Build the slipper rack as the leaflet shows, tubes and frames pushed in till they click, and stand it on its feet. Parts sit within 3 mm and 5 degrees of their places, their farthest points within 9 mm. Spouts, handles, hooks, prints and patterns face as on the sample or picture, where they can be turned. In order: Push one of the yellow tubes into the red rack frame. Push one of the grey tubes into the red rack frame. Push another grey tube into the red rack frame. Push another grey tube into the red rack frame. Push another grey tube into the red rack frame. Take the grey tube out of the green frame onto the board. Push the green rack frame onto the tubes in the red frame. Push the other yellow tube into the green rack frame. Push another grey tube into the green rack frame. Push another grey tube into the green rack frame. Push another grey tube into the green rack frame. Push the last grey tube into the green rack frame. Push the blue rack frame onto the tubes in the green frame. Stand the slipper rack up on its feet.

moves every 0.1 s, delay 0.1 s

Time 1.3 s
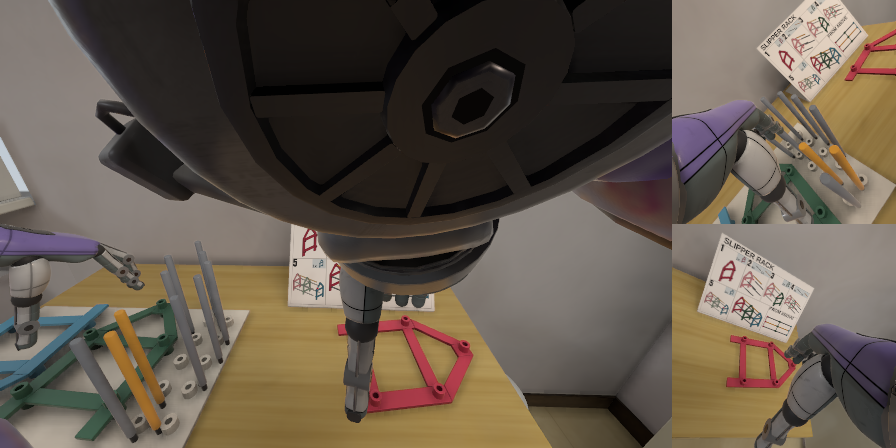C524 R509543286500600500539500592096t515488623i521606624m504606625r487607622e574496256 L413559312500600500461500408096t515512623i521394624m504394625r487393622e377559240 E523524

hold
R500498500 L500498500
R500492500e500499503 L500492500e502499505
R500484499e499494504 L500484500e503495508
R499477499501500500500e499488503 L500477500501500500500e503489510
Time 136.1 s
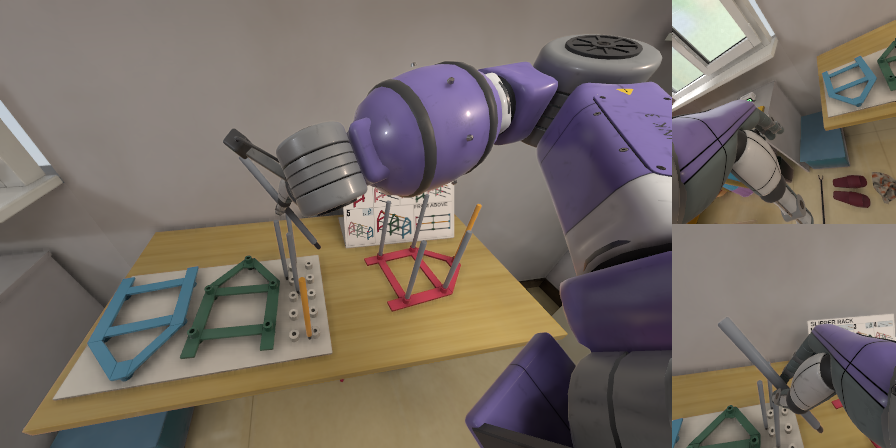C538 R477560338446580527531489594001t515536624i516559625m507545563r490543556e564512322 L373555209500600501556500417096t515512623i521394624m504394625r487393622e409563147 E466538

R519536511503504516500
R517539511503504516500e527541492
R513542511503504516500e522544492
R510543511503504515500e515544491
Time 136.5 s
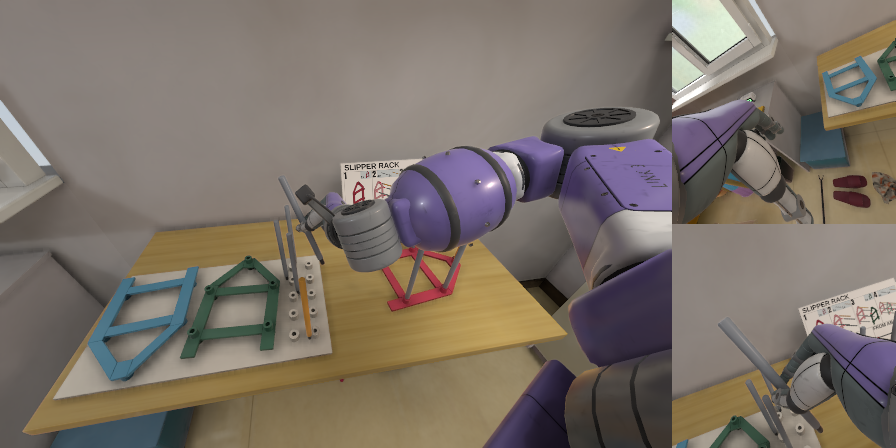C538 R484575343431564533539494592001t515536624i516559625m507545563r490543556e577528320 L373555209500600501556501417096t515512623i521394624m504394625r487393622e409563147 E466538

R506539509502503512500e508536493
R502531507502502509500e503529494
R499529505502502508500e503535492
R497528505502502508500e503542488
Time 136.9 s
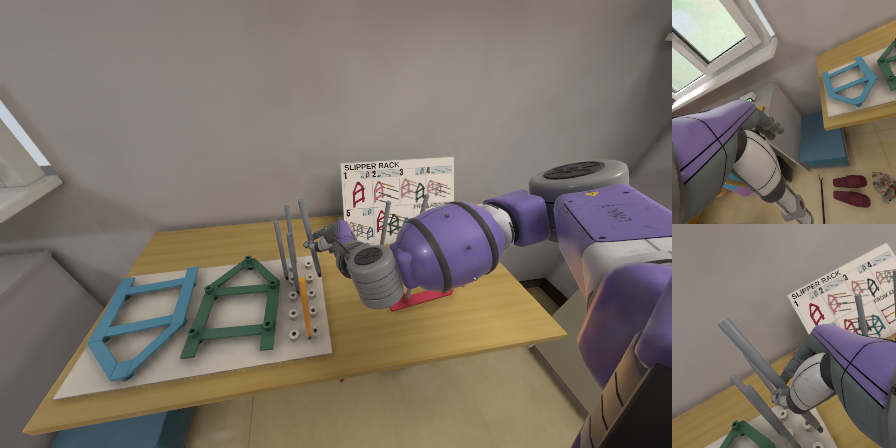C538 R485591347422550539543498590001t515536624i516559625m507545563r490543556e581547316 L373555209500600501556501417096t515512623i521394624m504394625r487393622e409563147 E466538

R496531505501502507500e503547483
R496532504501502506500e502545481
R497526503501501504500e499534485
R496520502e498523491
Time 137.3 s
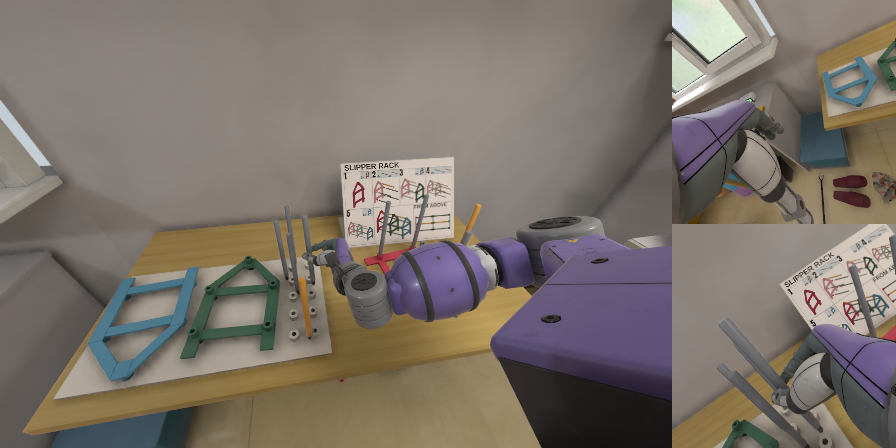C538 R484603349419542541545500589001t515536624i516559625m507545563r490543556e581564309 L373555209500600501556500417096t515512623i521394624m504394625r487393622e409563147 E466538

R496513502e496514495
R497510501
R499506500
hold
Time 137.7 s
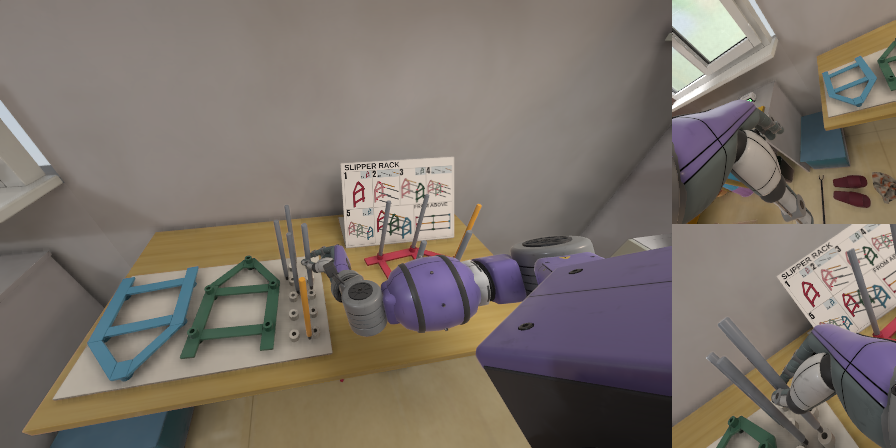C538 R482607350419542541545500589001t515536624i516559625m507545563r490543556e580568307 L373555209500600501556500417096t515512623i521394624m504394625r487393622e409563147 E466538

R500500500
hold
R500501500
R499503500500500501500
R499505501
R500505501
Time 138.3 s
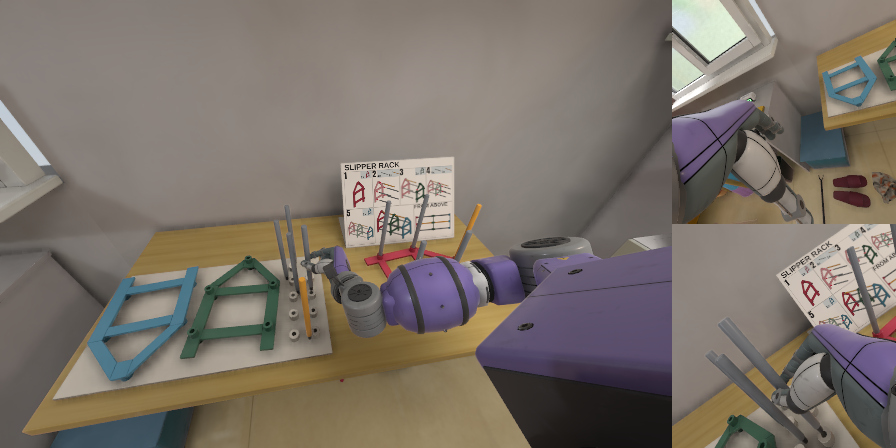C538 R482607350419541541545501589001t515536624i516559625m507545563r490543556e580569307 L373555209500600501556500417096t515512623i521394624m504394625r487393622e409563147 E466538

R500505500e500506496
R500506499e500507495
R500506500e499506496
R500505500e499505497
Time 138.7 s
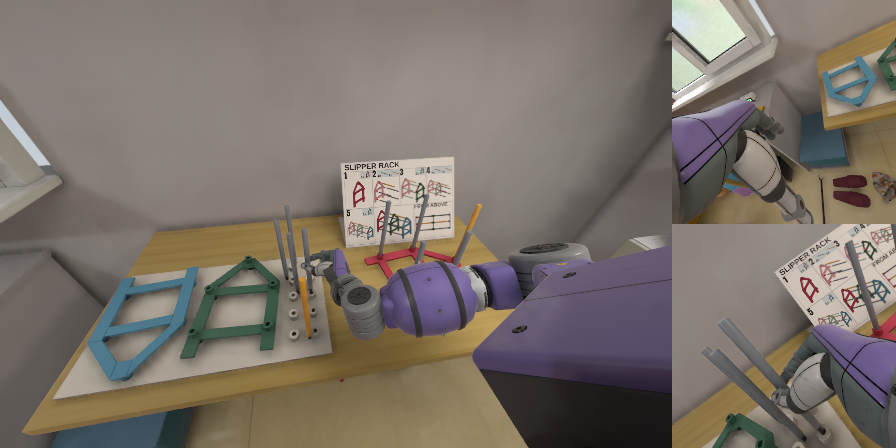C538 R482610350419541541545501589001t515536624i516559625m507545563r490543556e580571306 L373555209500600501556500417096t515512623i521394624m504394625r487393622e409563147 E466538

R500506500e499505497
R500506500e499505497
R500506500e499504497
R500506500e499505497
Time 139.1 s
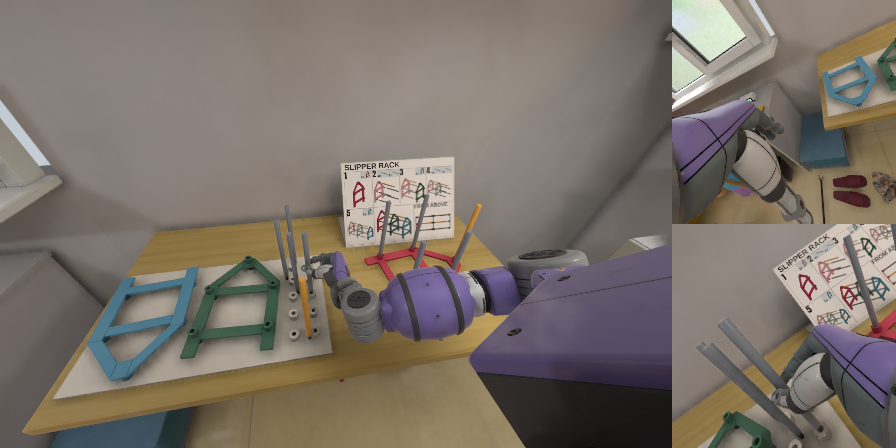C538 R482612350419541541545501589001t515536624i516559625m507545563r490543556e580573305 L373555209500600501556500417096t515512623i521394624m504394625r487393622e409563147 E466538

R500505500e499504497
R500504500e499504497
R500503500
hold
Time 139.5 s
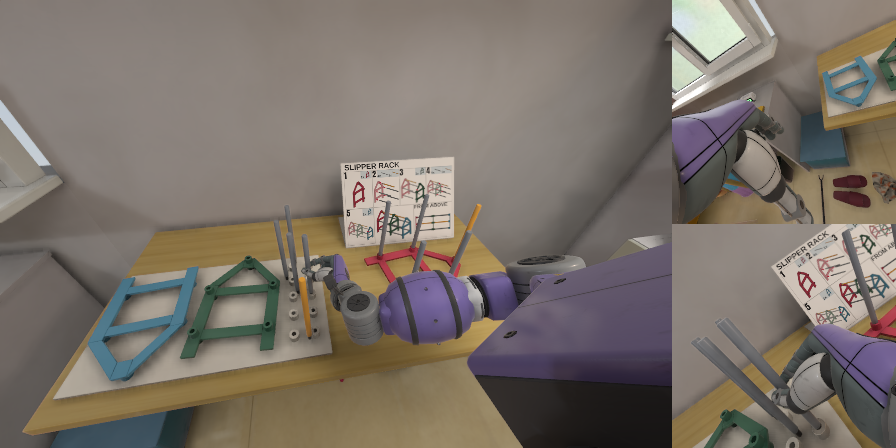C538 R482614350419541541545500589001t515536624i516559625m507545563r490543556e580574304 L373555209500600501556501417096t515512623i521394624m504394625r487393622e409563147 E466538

R500501500
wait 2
Rt501506498i501494498
Rt500501500i500498500
Rt500499500i500501500
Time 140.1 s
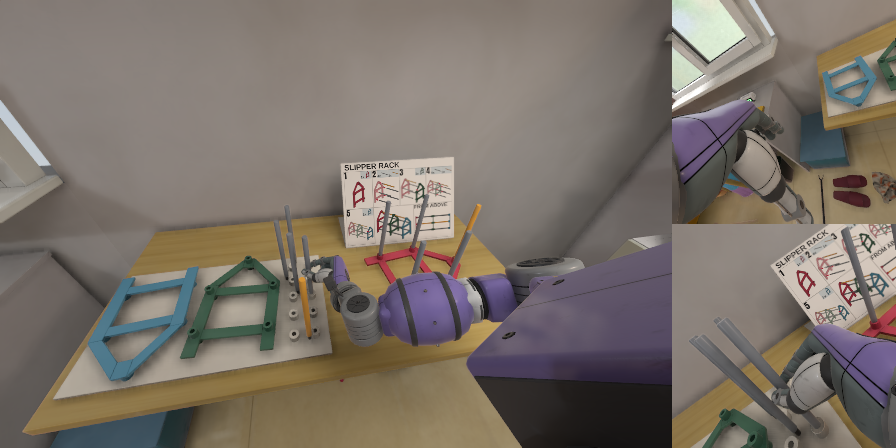C538 R482615350419541541545501589001t515536624i516559625m507545563r490543556e580575303 L373555209500600501556500417096t515512623i521394624m504394625r487393622e409563147 E466538

Rt500499500i500501500
Rt500498500i500502500
Rt500498500i499503500
Rt500493500i499507500m500499504r500498504
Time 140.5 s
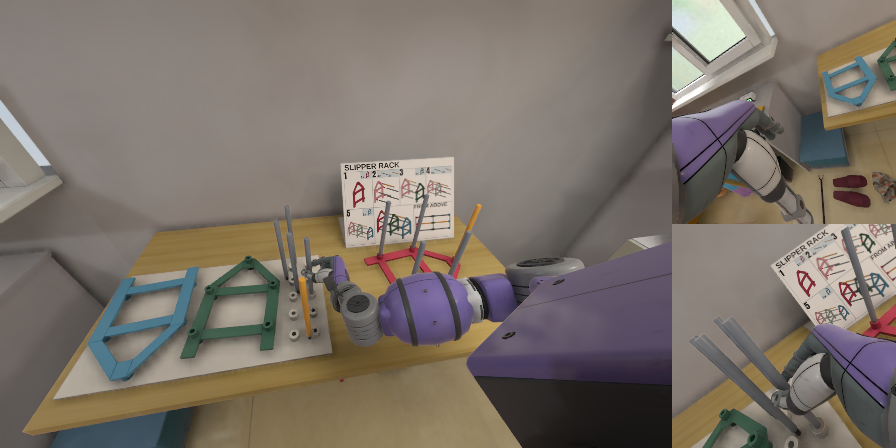C538 R482615350419541541545501589004t515534624i516561626m507545563r490543556e580575303 L373555209500600501556500417096t515512623i521394624m504394625r487393622e409563147 E466538

Rt500493500r500499505
Rm500499508r500499505
Rm500500505r500499506
Rm500500504
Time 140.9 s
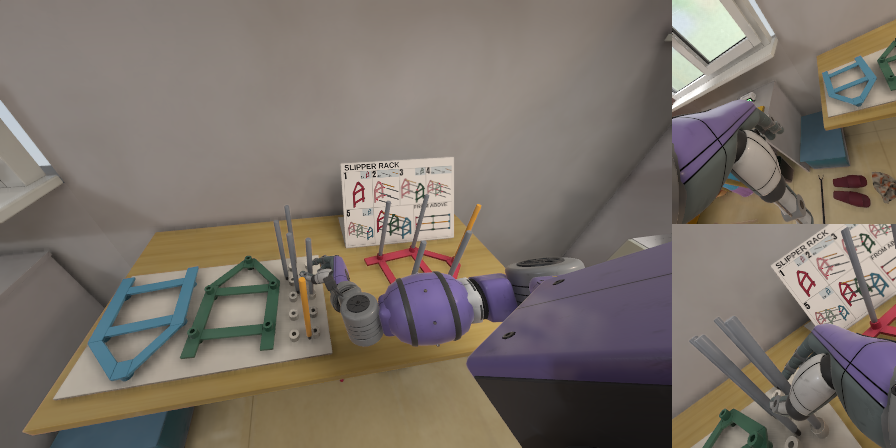C538 R482615350419541541545501589013t515527625i515567625m507544567r490542560e580575303 L373555209500600501556500417096t515512623i521394624m504394625r487393622e409563147 E466538

Rm499500502r500499504
R501500499m499500502
R505499498m500500502
R510497495m500500502
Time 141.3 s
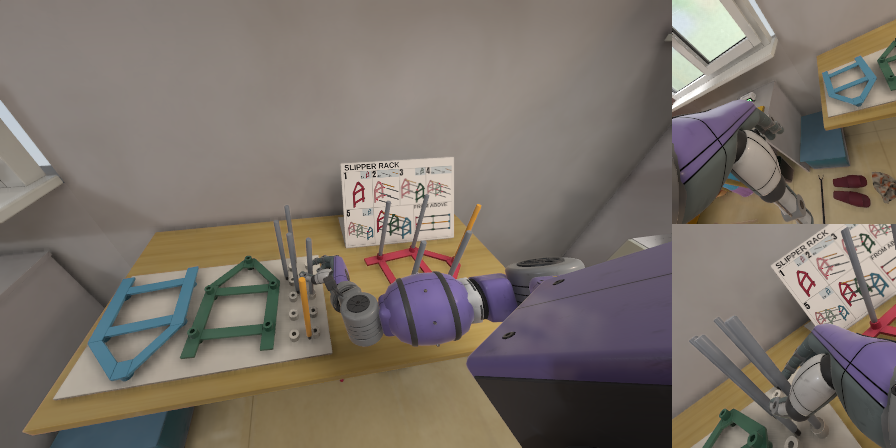C538 R482615350419541541545501589014t515526624i515567626m506544572r490540565e580575303 L373555209500600501556500417096t515512623i521394624m504394625r487393622e409563147 E466538

R515495492m500500502e515496492
R518494491e518497488
R516495492e516496490
R511496495e510496494
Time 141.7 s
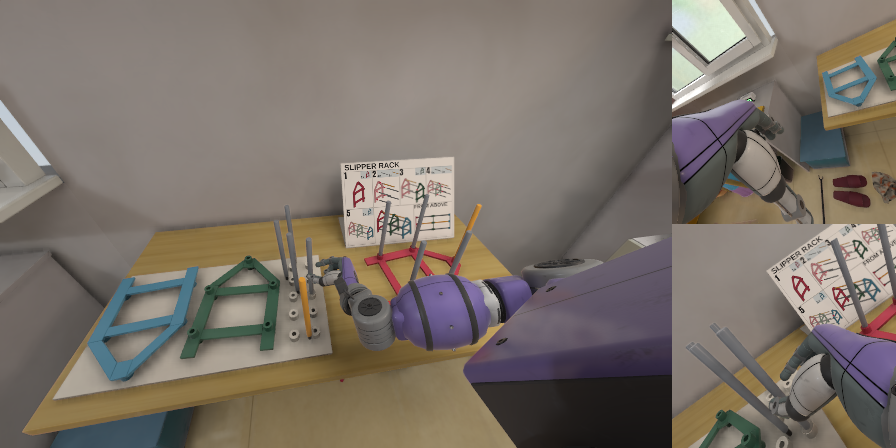C538 R489613347419542541545500589014t515526624i515567626m506543574r490540566e587572300 L373555209500600501556500417096t515512623i521394624m504394625r487393622e409563147 E466538

hold
R501500499
hold
hold
R502495499
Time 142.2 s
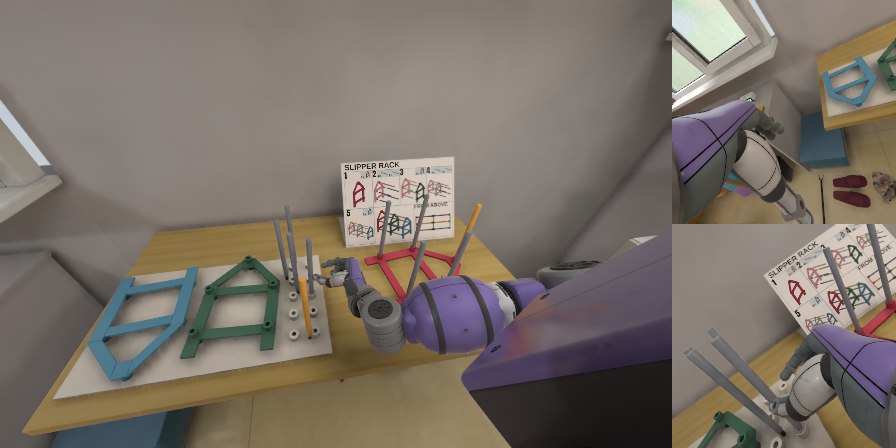C538 R491612346419541541545501589014t515526624i515567626m506543574r490540566e588572299 L373555209500600501556500417096t515512623i521394624m504394625r487393622e409563147 E466538

R504487498e506495498
R508476497499500498500e512489496
R510466495499499496500e515482497
R510453497499497493500
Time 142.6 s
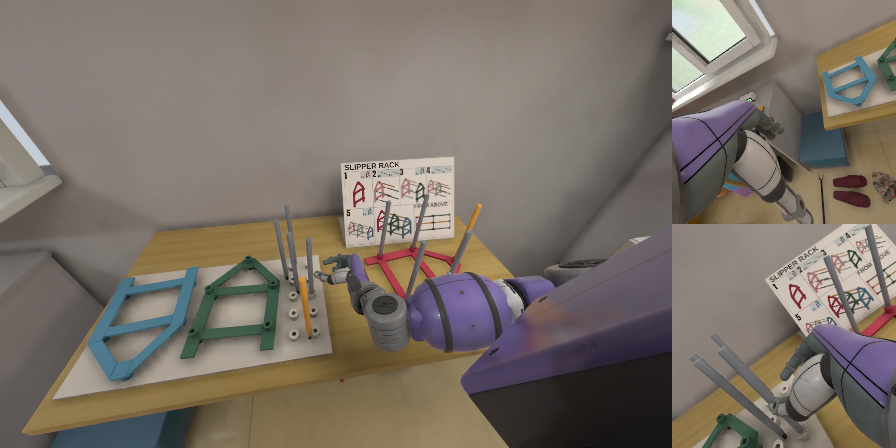C538 R493605345419543541545500589014t515526624i515567626m506543574r490540566e592567298 L373555209500600501556501417096t515512623i521394624m504394625r487393622e409563147 E466538

R507448498498496491500
R502444502498495489500
R494447507498494487500
R480458517498493486500
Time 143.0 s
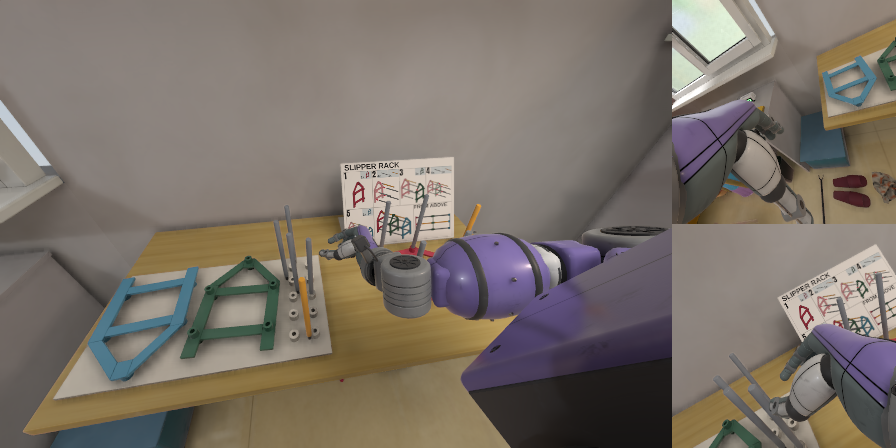C538 R495584344424555535540497592014t515526624i515567626m506543574r490540566e595553303 L373555209500600501556500417096t515512623i521394624m504394625r487393622e409563147 E466538

R466472525497493485500
R456489529497493484500e446525531
R451499529497492483500
R449502522497492483500
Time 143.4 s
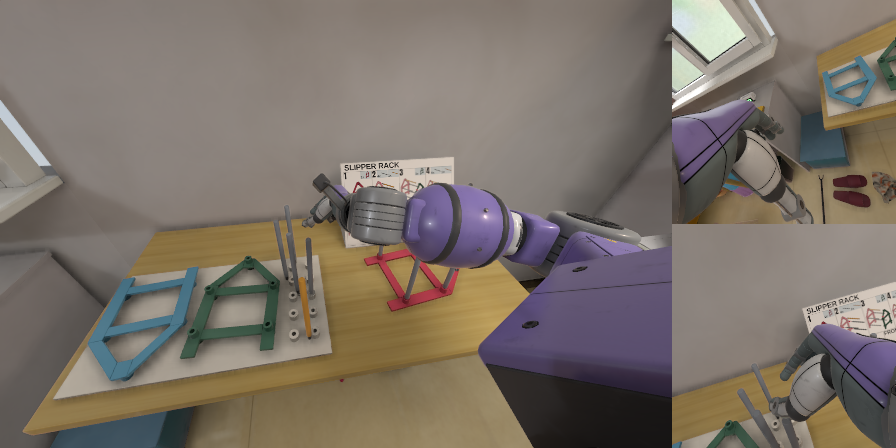C538 R484575353433570527531493595014t515526624i515567626m506543574r490540566e581560311 L373555209500600500556500417096t515512623i521394624m504394625r487393622e409563147 E466538

R448500512497492483500
R448496497497492483500
R447493486497492482500e432489515
R447494484497492483500e433484510
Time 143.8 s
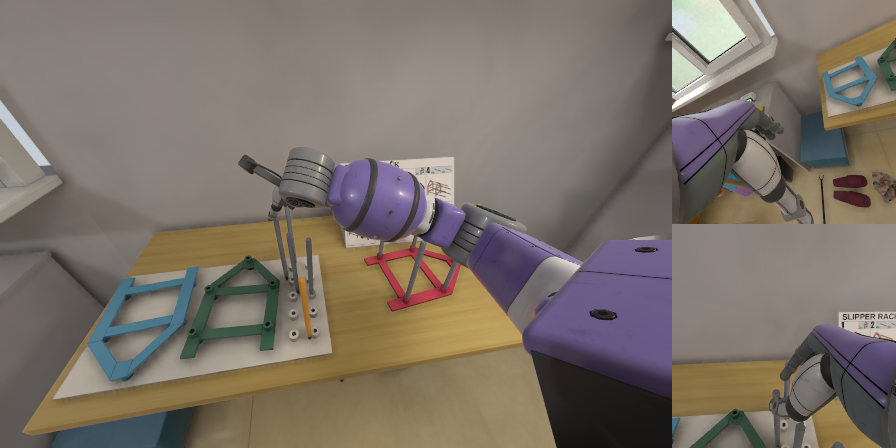C538 R463575358450585515517492598014t515526624i515567626m506543574r490540566e553562321 L373555209500600500556500417096t515512623i521394624m504394625r487393622e409563147 E466538

R446499489498492483500e433483503
R453518494498493483500e444491496
R464535497498493485500e458499492
R475550498497493486500e470507490
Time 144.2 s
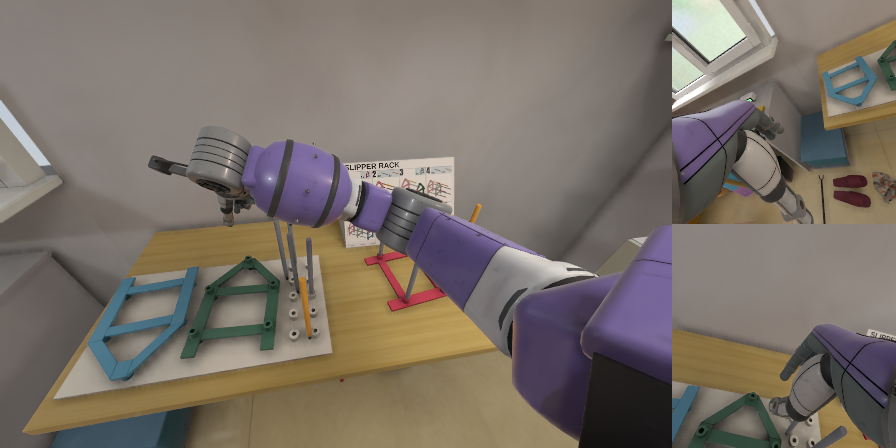C538 R441579352475597507503494600014t515526624i515567626m506543574r490540566e523557322 L373555209500600500556500417096t515512623i521394624m504394625r487393622e409563147 E466538

R484553499498494487500e477511489
R490557500498495488500e482514489
R493556500498495490500e485515489
R496552500498496492500e488514489
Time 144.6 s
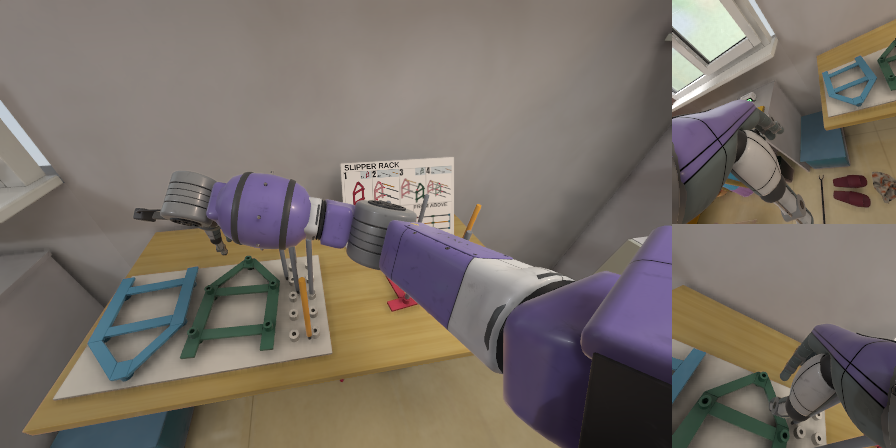C538 R434600351493600502493498600014t515526624i515567626m506543574r490540566e514561317 L373555209500600500556500417096t515512623i521394624m504394625r487393622e409563147 E466538

R498542500499497494500
R500531500
R500519500
R500509500
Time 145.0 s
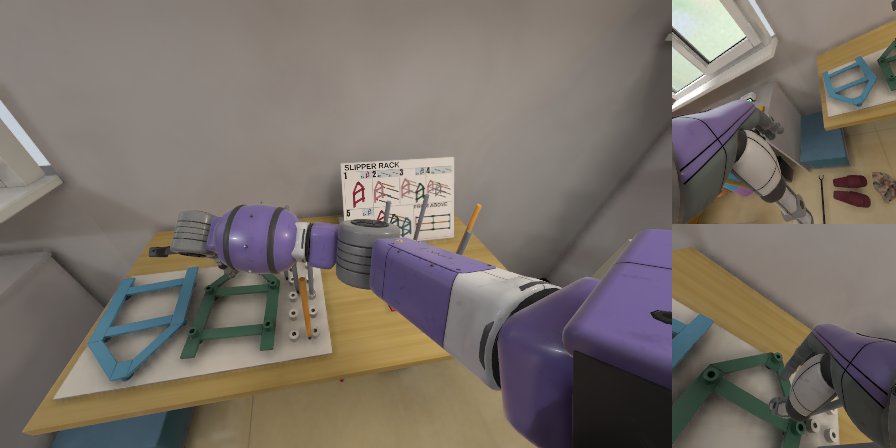C538 R434617351501600500489500599014t515526624i515567626m506543574r490540566e511566314 L373555209500600501556500417096t515512623i521394624m504394625r487393622e409563147 E466538

R500503500
hold
hold
Rt500499500i500502500m500500501
Rt500491502i500511502m499501512
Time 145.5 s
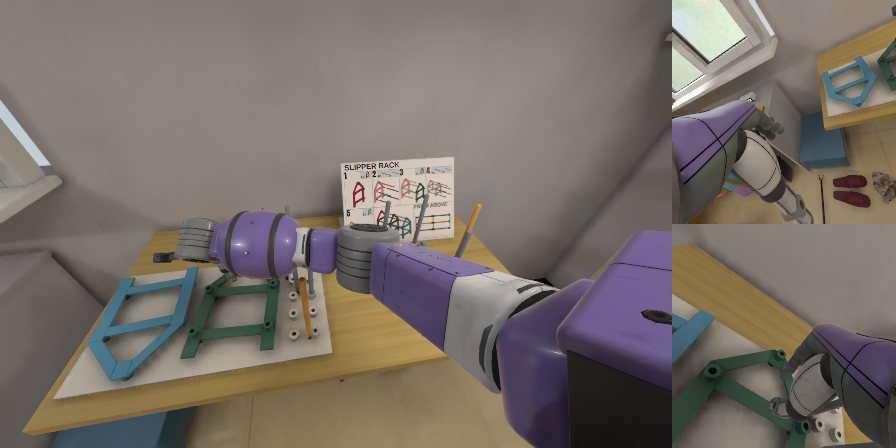C538 R434618351500600500490500599014t515526624i515568626m506543574r490540566e511566313 L373555209500600501556500417096t515512623i521394624m504394625r487393622e409563147 E466538

Rt500477502i504524502m499510532
Rt500468499i507532499m498539546
Rt501471497i505524497m500561537
Ri505515497m501551518
